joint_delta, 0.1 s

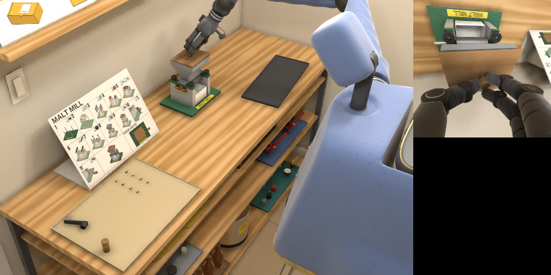R joints 115 66 -114 89 -57 11 30, 899 -558 258, 47 24 -85, -1 96 27, 4, tips 0 -13 175, 15 17 178, -15 10 177. Torso joints 665. Base. Camera -147 1031 1297, 41 -67 -63, -85 -53 1

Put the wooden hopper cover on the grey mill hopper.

R498500500499501500499496t500518492i500475488m500491496 B500500500
